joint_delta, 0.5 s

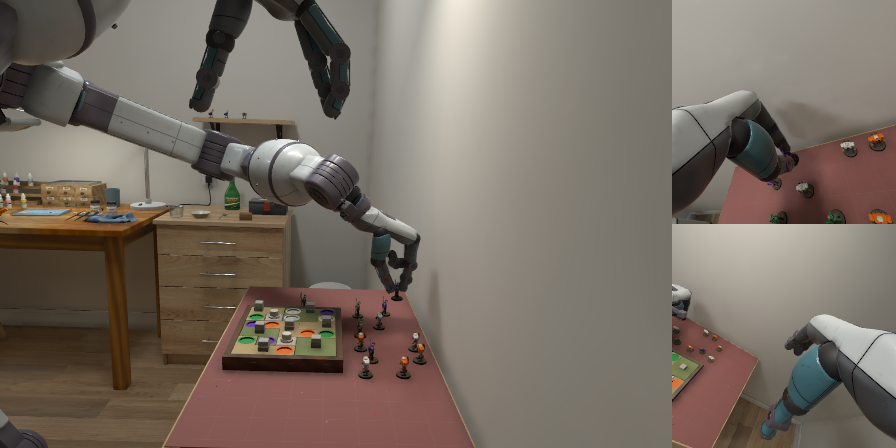R joints 83 43 -27 123 54 -114 45, 653 -234 1214, 0 0 -100, 100 0 0, 119, tips 21 -14 152, 30 130 154, 6 130 155. L joints 88 37 -76 91 27 -74 75, 870 158 880, 12 3 -99, -95 -27 -12, 0, tips 21 -42 153, 25 -67 155, 9 -54 87. Torso joints 473. Base. Camera 726 -764 1181, 1 98 -19, 100 -1 3

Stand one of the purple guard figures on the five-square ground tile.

R500500500500500500500500 L479533535609562321632500t500496499i500504499m500500500 B500500500
